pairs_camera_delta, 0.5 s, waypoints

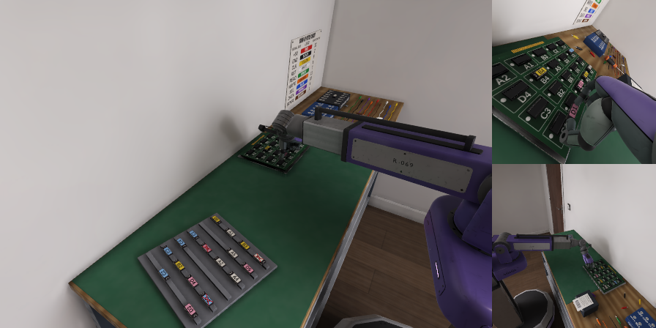R 157 -34 1157, -5 82 57, 46 -49 74, 10, tips 17 25 105, 18 69 105, 7 33 70, -8 29 64, -18 31 57. Base. Camera 654, 2 -83 -55

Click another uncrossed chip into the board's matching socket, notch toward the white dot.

position x=+17 y=-10 z=+39 rotation rx=+0.3 ry=+4.1 rz=+2.7 grip=-10 thumb thumb_x=+0 thumb_y=+13 thumb_z=-5 index index_x=+2 index_y=-15 index_z=-7 middle middle_x=+0 middle_y=+0 middle_z=+2 ring ring_x=+0 ring_y=+0 ring_z=-1 little little_x=+1 little_y=+0 little_z=+1 | base forward=+0 left=+0 turn_left=+0.0
